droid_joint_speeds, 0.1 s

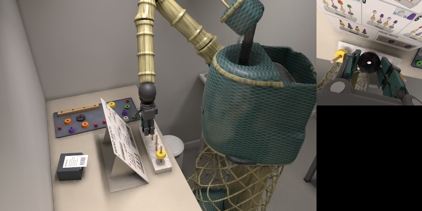R joints 135 15 44 135 -72 -41 79, 468 -6 1068, 0 -1 -100, 25 -97 1, 55. Torso joints 766. Base. Camera 453 1080 2058, -3 -79 -61, -100 3 1

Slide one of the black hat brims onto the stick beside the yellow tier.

[-0.01, -0.15, 0.10, 0.00, 0.01, 0.03, 0.16, 0.62, -0.015, 0.000, 0.000, 0.00]
